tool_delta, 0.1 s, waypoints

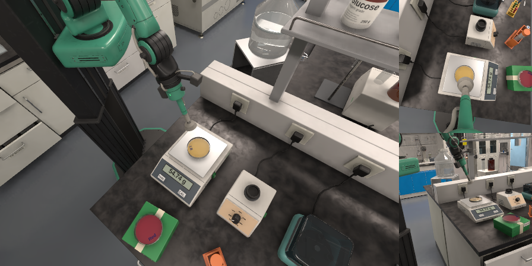R -40 540 364, 27 94 -22, -38 -11 -92, 40. Camera 742, -2 85 53, 100 2 0

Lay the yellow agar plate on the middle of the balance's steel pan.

R501500496500499500500
